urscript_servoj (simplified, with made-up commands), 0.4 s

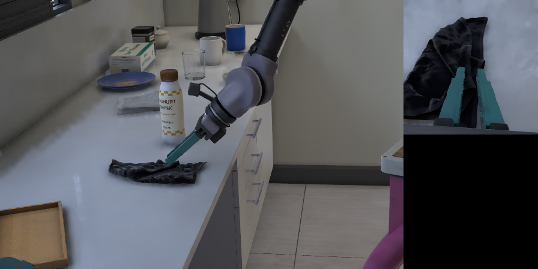R joints 24 67 35 110 1 -33 147, 885 33 847, 65 39 -66, 50 -87 -2, 18. Camera -44 1128 1394, 57 -75 -33, -81 -59 -6
servoj([0.4230, 1.1732, 0.6117, 1.9157, 0.0133, -0.5701, 2.5717])
rq_move(198)

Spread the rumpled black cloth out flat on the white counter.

servoj([0.4228, 1.1886, 0.6107, 1.9072, 0.0095, -0.5743, 2.5688])
